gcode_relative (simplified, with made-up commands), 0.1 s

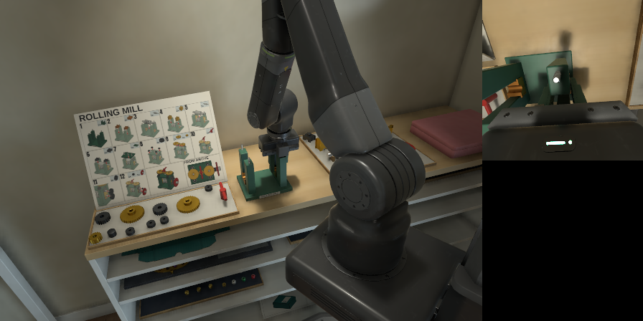R 420 -154 60, 12 -7 -99, -51 -86 0, 28. Camera -110 457 629, 63 -55 -55, -70 -71 -9

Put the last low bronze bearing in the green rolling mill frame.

G91 G1 X0.0 Y0.0 Z0.0 A0.0 B0.0 C0.0 S0.0
